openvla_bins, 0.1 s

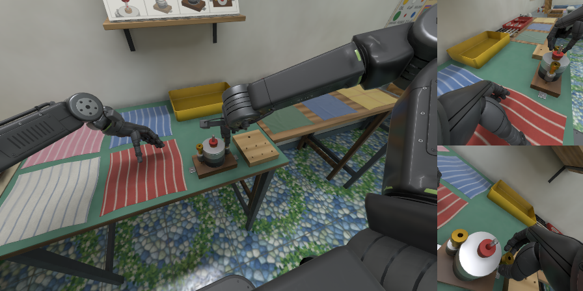R 25 -21 527, 0 72 70, -9 -69 71, 24, tips 13 21 105, 21 57 105, 5 57 105, -8 34 55, -18 33 50. L -213 19 521, 39 87 30, -35 44 -83, 81, tips 13 10 103, 18 -89 104, 3 -90 105, -11 -90 102, -24 -88 86. Base. Head -20 45. Camera 467, 0 -71 -71

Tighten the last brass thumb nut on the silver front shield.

129 128 128 128 106 106 77 128 128 128 128 128 128 128 128 128 128 128 128 128 128 128 128 128 128 128 128 128 255 128 128 128 128 128 128 128 128 128 128 128 128 128 128 128 128 128 128 128 128
